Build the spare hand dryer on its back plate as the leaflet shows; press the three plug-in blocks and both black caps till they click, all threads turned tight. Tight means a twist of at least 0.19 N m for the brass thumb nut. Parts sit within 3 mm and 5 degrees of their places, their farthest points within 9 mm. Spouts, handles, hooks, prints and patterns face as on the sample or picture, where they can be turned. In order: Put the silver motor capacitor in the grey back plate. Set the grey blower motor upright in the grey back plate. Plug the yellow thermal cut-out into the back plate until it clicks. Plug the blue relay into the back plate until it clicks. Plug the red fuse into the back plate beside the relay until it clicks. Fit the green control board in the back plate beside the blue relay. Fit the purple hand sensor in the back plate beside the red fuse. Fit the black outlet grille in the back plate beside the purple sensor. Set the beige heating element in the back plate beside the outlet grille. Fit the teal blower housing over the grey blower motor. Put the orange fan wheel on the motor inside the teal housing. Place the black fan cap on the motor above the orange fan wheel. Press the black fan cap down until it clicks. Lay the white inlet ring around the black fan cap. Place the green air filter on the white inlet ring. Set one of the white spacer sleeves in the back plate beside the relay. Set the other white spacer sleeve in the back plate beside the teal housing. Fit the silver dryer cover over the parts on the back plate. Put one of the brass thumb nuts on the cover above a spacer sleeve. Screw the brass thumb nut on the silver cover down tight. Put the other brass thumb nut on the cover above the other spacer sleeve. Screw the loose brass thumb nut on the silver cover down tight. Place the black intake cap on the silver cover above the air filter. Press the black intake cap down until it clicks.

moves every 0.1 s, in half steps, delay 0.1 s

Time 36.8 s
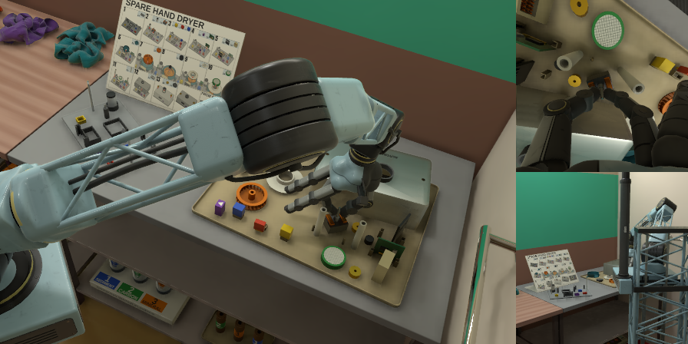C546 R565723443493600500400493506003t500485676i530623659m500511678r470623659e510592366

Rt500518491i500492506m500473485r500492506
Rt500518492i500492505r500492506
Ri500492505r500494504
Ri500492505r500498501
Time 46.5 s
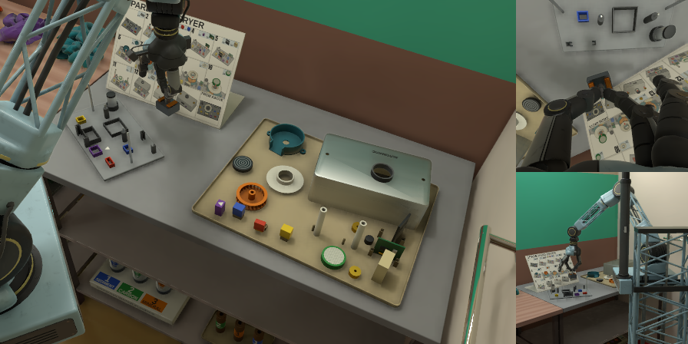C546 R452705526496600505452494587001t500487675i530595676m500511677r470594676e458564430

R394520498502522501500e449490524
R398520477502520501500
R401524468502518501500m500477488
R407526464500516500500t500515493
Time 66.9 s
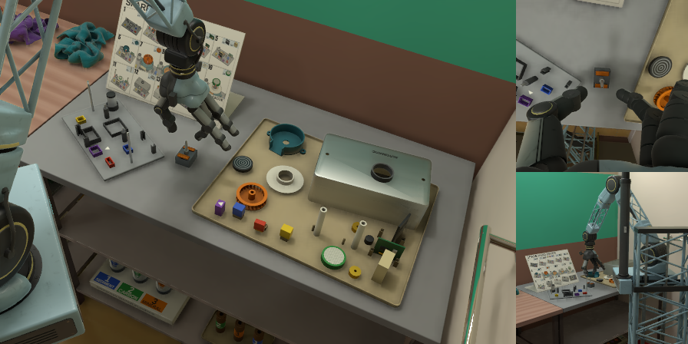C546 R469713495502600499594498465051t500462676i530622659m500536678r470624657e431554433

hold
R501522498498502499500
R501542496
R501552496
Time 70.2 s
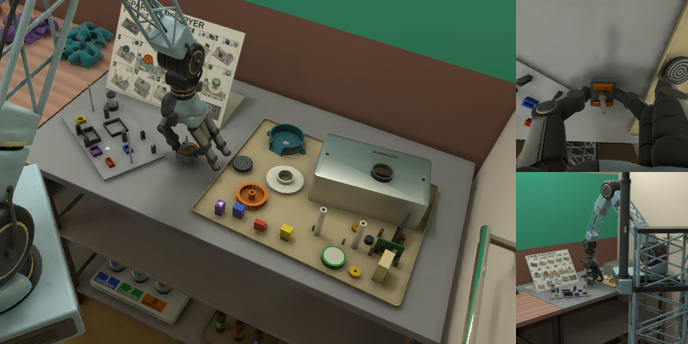C546 R470727494503600498593497463036t500470676i530603673m500529678r470599675e434562442

R472424513500484500500
R454432521500474500500
R441458527500468500500
R435486532499464502500
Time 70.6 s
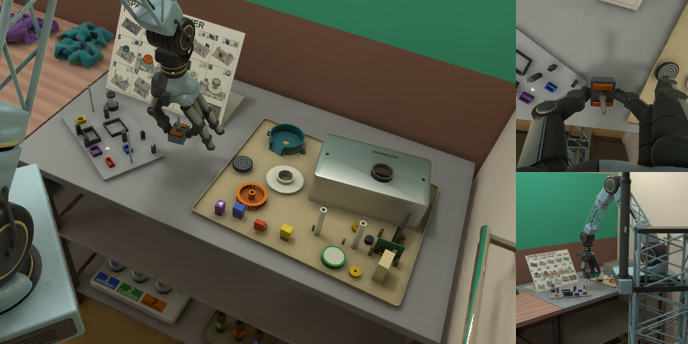C546 R463713497503600499597497475036t500470676i530603673m500529678r470598676e428554434

R433496533499462502500
R433498531500462500500
R431498532500464500500
R433498533500464500500
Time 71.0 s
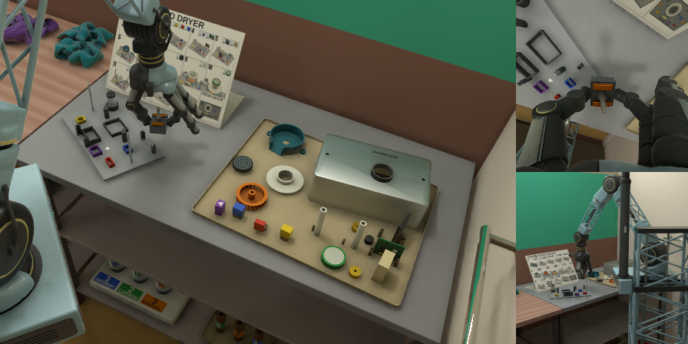C546 R449713504503600499600497502036t500470676i530603673m500529678r470598676e424554435

R433498533499464502500
R433498531499464502500
R433500531500464500500e491506512
R433500531500462500500
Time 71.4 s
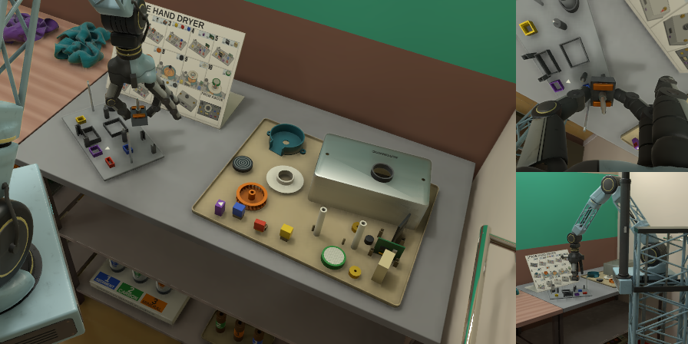C546 R435713510503600499596497527036t500470676i530603673m500529678r470598676e420555437

R433500533502462501500
R435514532502466501500
R443540528500470500500
R459558519500476500500
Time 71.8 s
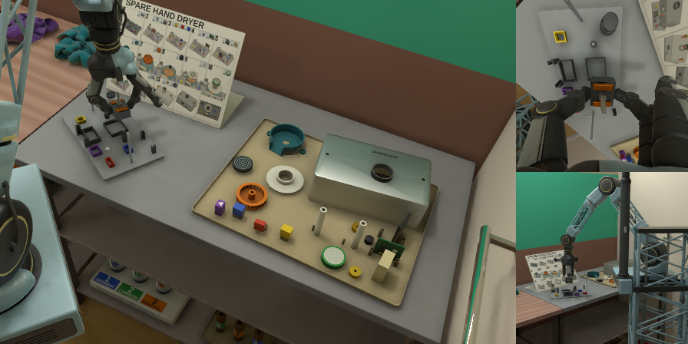C546 R422715517503600501586497551036t500470676i530603673m500529678r470598676e418557440

R477558511
R493542502502496501500
hold
hold
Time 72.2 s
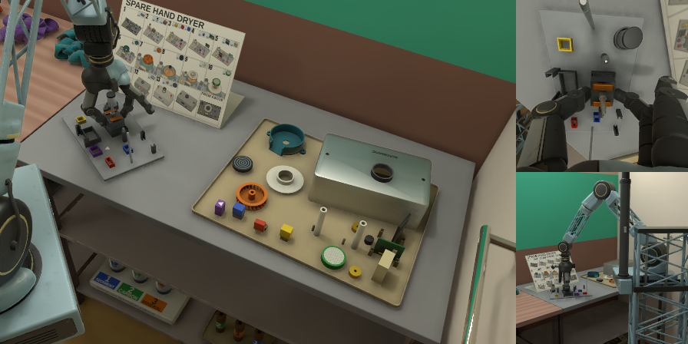C546 R418726519503600501581497558036t500470676i530603673m500529678r470598676e417563449

R501496498500500500500
hold
hold
R500504500
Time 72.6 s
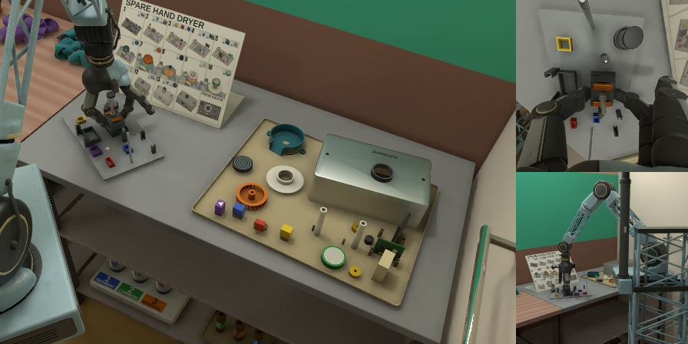C546 R418726519503600501581497558036t500470676i530603673m500529678r470598676e417564449

R500508500502500501500
R502510501
R503508499
R501508498
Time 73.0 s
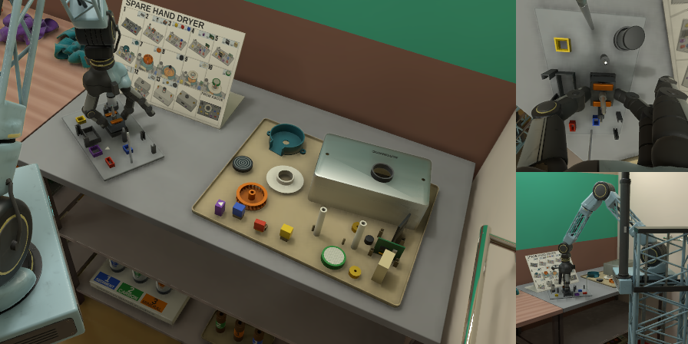C546 R418727519503600501581497558036t500470676i530603673m500529678r470598676e417564450

R501508498
R500506500
R500500500
hold
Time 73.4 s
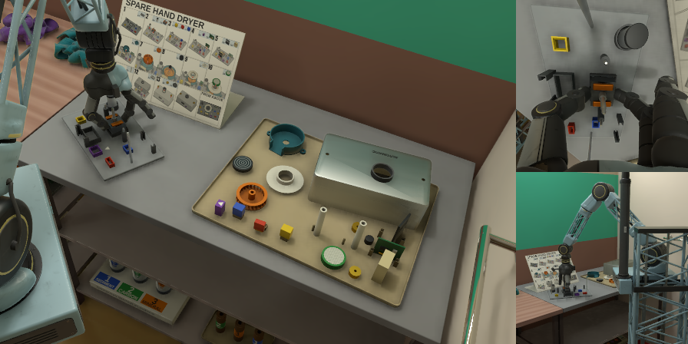C546 R418729519503600501581497558036t500470676i530603673m500529678r470598676e417566451

hold
R500502500
R500508500501500498500
hold
hold
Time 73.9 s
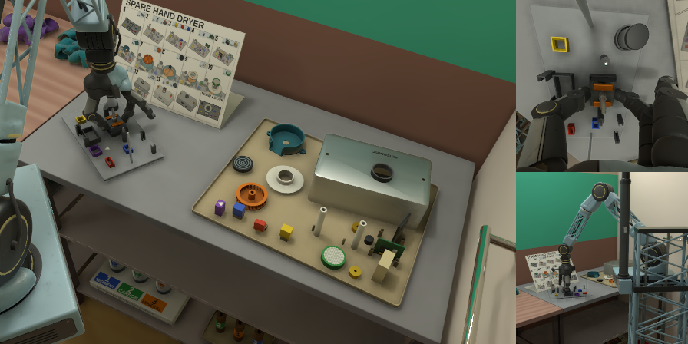C546 R418730519503600502581496558036t500470676i530603673m500529678r470598676e417566451

hold
hold
R500502500t500511497i500504498m500483495
Rt500504499i500501499m500494499
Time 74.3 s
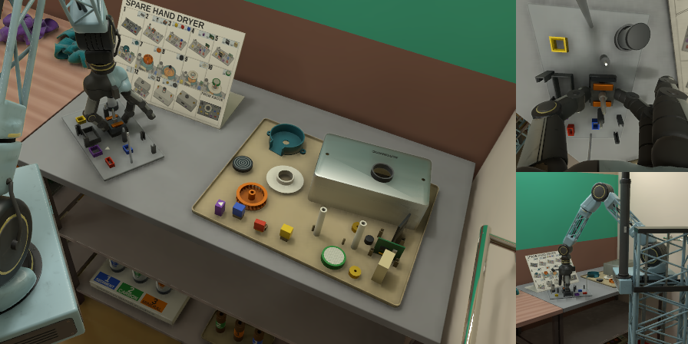C546 R418730519504600502581496558036t500470676i530603673m500529678r470598676e416566452

R501500498t500499500i500501500m500501500
Ri500499501
Rt500499500i500496503
Rt500499500m500500499
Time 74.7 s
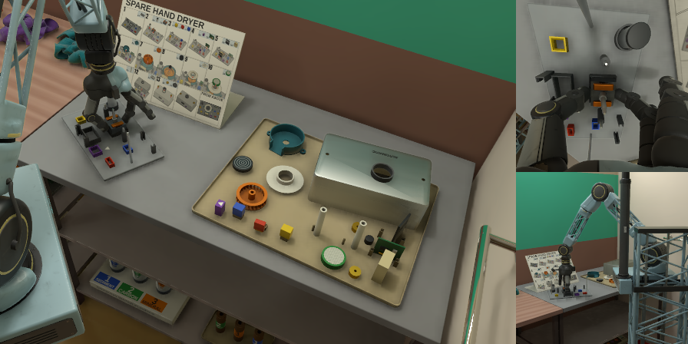C546 R418730519504600502581496558040t500469676i530604673m500531678r470598676e416566451

Rt500496500i500502499m500502500r500503498
Rt500495500i500505497m500503500
Rm500503500
Rt500498500i500510494m500501500r500509495
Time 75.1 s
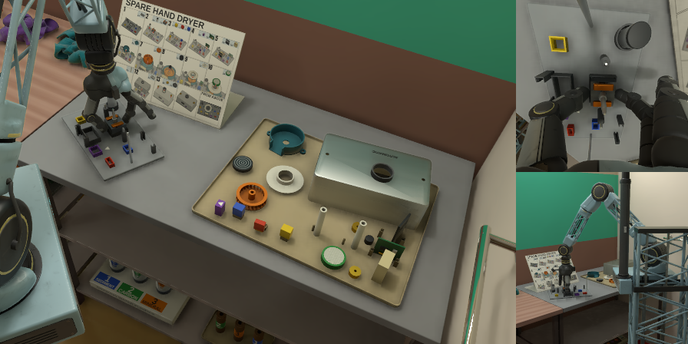C546 R418730519504600502581496558045t500465676i530604673m500533678r470600674e416566452

R500496500r500516490
R500478500i500514490r500516489
R500456500i500509493r500514490
R500438500r500510492
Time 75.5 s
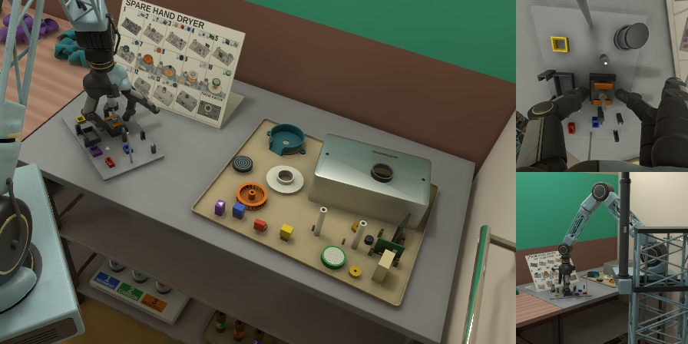C546 R418728519504600502581496558047t500464676i530613666m500534678r470615665e416565451

R501432498i500505496r500507494
R500440500r500503497
R500454500i500505496r500504496
R500476500i500505496
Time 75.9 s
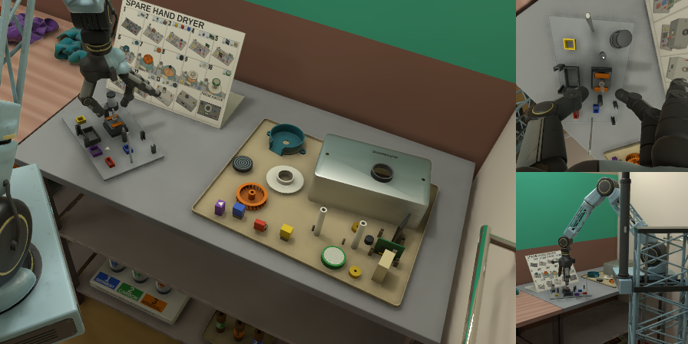C546 R418715519504600502581496558047t500464676i530618663m500534678r470621661e416558443

Ri500505496
Ri500505495r500503497
hold
R501498498t500502500m500499500r500504496
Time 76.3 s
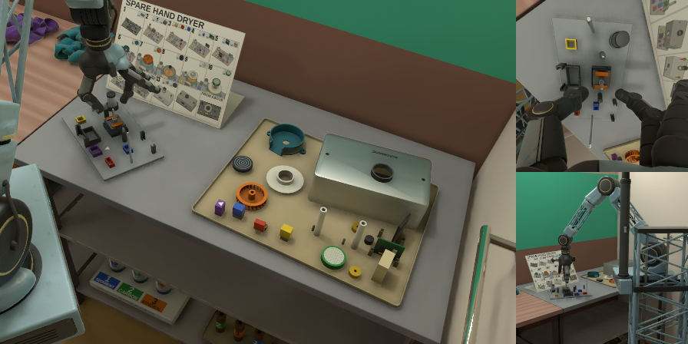C546 R418713519504600502581496558047t500464676i530623659m500534678r470620661e416557441

R506484496500496500500t500505500m500495500
R519472490500490500500
R544474478499480502500t500504500m500495500
R569486463497468501500t500504499i500500501m500495499r500504496
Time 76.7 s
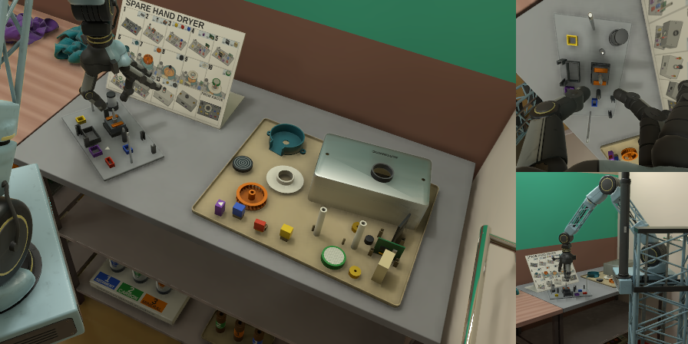C546 R420710518504600502578496562039t500468676i530624657m500530678r470620661e417556439

R583498458497462501500t500510497i500496504m500486496r500501499
R584502456498460499500t500502500i500500501m500498500r500505496
R584502456500462500500t500499501i500501499m500503502r500503497
R587504455499462502500i500502498m500507502r500505496
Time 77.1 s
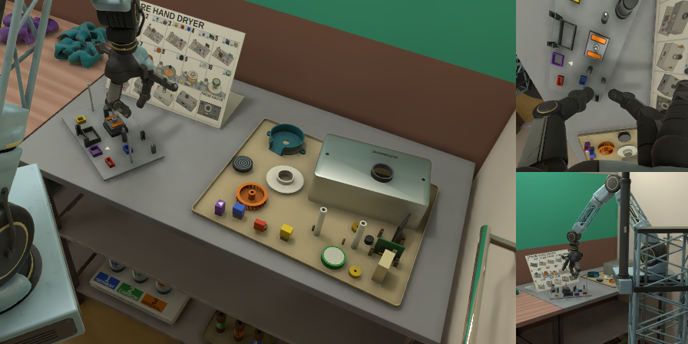C546 R437709510503600502559497581026t500473675i530624658m500522676r470620661e427553433

R584504456497462501500m500504501r500505496
R584506456498460499500i500503497
R581506453498460499500
R582504451500462500500
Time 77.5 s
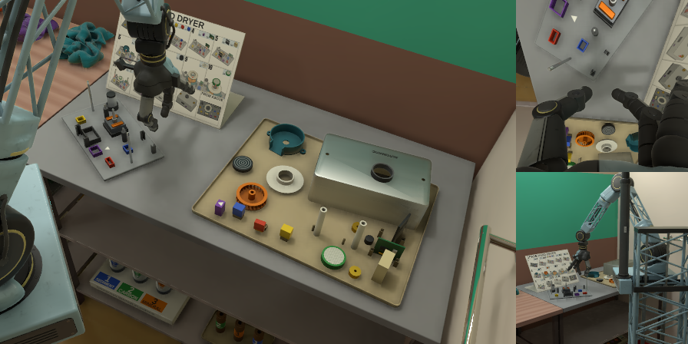C546 R454710501502600502534498594034t500471676i530622659m500528678r470624658e439553426

R584504450500462500500
R582504449499462502500
R580506444497460501500
R580506444498460499500
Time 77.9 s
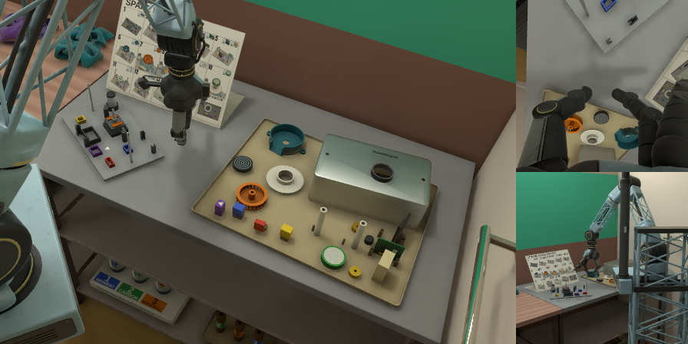C546 R471711491500600502507498600034t500470676i530622659m500528678r470625657e451553418

R577506441500462500500
R578506439500462500500
R578506437500462500500e555510443
R578504437500460500500
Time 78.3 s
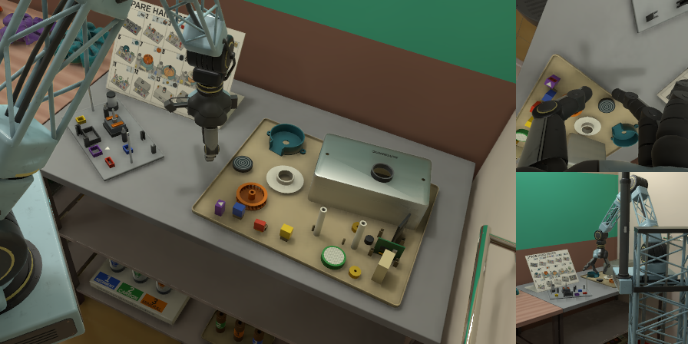C546 R487712479500600502479498598034t500470676i530622659m500528678r470625657e461554409

R577504435500462500500
R575504429500462500500
R573506429500462500500
R574506427500462500500
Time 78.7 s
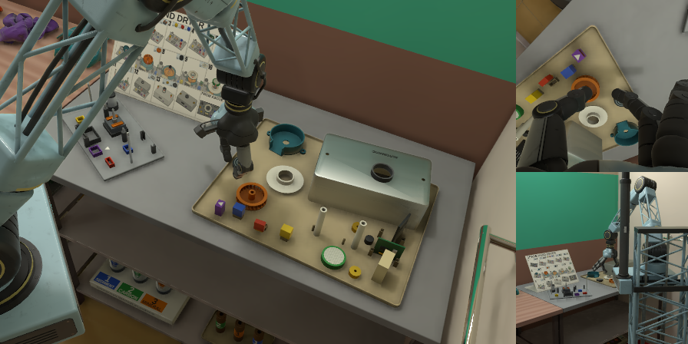C546 R502713465499600502453498588034t500470676i530622659m500528678r470625657e472556396

R574506425500460500500
R572506424500460500500
R572506424500462500500
R574508425500462500500
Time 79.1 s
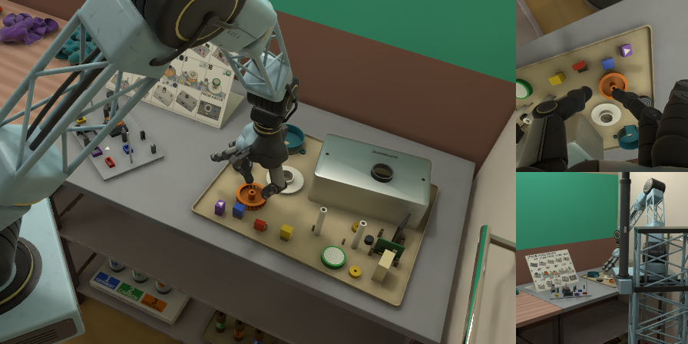C546 R517715450498600502430497571034t500470676i530622659m500528678r470625657e480559383

R574512425500462500500
R569518427500464500500
R552528445500472500500
R531534467500482500500
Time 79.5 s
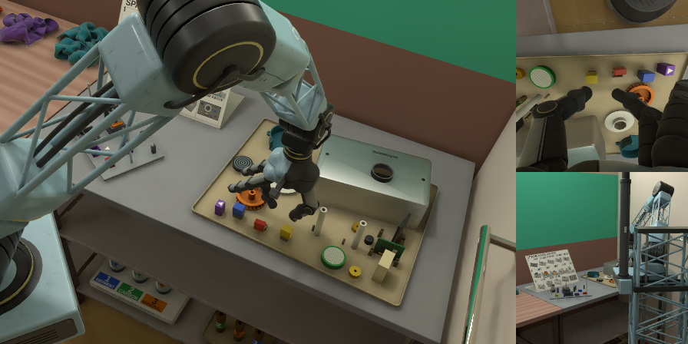C546 R532717435497600502414496551034t500470676i530622659m500528678r470625657e488564369

R513524488500492500500
R506508496
hold
R500500500
